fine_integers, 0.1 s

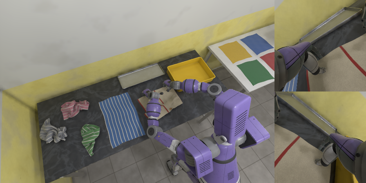R 682 -18 32, -1 0 -100, 100 3 -1, 36, tips 15 21 124, 21 73 125, 4 72 125, -12 72 122. L 667 185 33, -1 0 -100, -99 -14 1, 36, tips 15 -22 124, 21 -72 125, 4 -72 125, -12 -73 122. Base. Camera 98 532 1308, 45 -19 -87, -38 -92 0
68209,-1824,3174,-21823,-22511,144,3617,1510,2136,12425,2064,7269,12510,386,7237,12491,-1237,7246,12159,66676,18539,3304,23681,-20579,-59,3572,1536,-2169,12422,2107,-7236,12512,378,-7246,12497,-1234,-7288,12155,0,0,0

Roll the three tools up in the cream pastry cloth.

68413,-1832,2274,-21842,-22522,114,3662,1531,2086,12407,2061,7276,12508,387,7219,12537,-1240,7240,12163,66779,18536,2304,23700,-20588,-53,3558,1549,-2135,12426,2103,-7179,12554,380,-7253,12493,-1237,-7281,12158,0,9,0
